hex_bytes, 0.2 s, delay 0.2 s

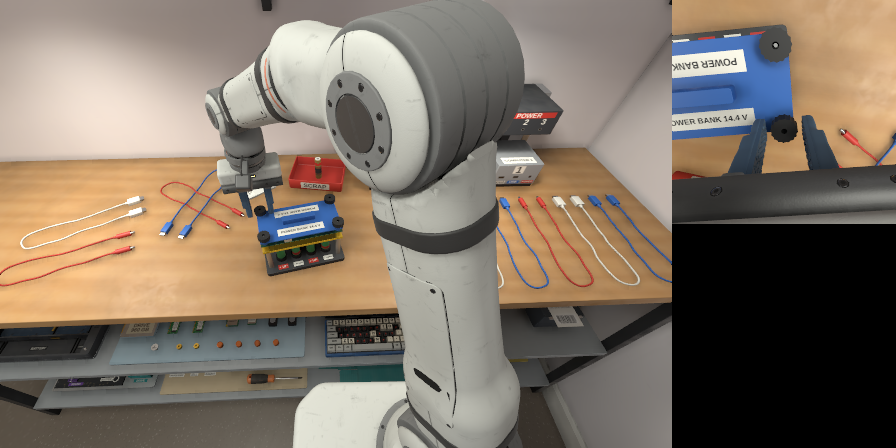R -161 462 460, -1 100 1, -97 0 -25, 33. Base. Camera 582, 0 74 67, 100 0 0

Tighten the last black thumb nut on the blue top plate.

8008088018047F97E0D62800800800
